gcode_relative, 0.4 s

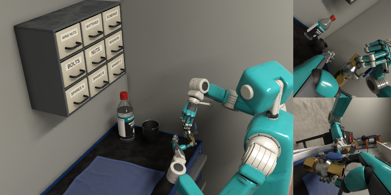R 333 -39 223, 30 17 -94, -27 96 9, 20, tips 12 16 82, 17 47 83, 6 46 82, -6 28 37, -14 27 34. L 319 -7 189, -38 -86 34, -87 46 18, 63, tips 11 25 69, 13 -88 70, 2 -88 71, -8 -88 69, -21 -83 54. Camera -73 1053 945, 41 -79 -46, -89 -44 -4

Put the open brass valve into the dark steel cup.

T1 G91 G1 X47.1 Y-33.5 Z-7.2 A0.5 B-4.5 C-15.0 S5.8
T2 G91 G1 X3.0 Y51.2 Z-8.6
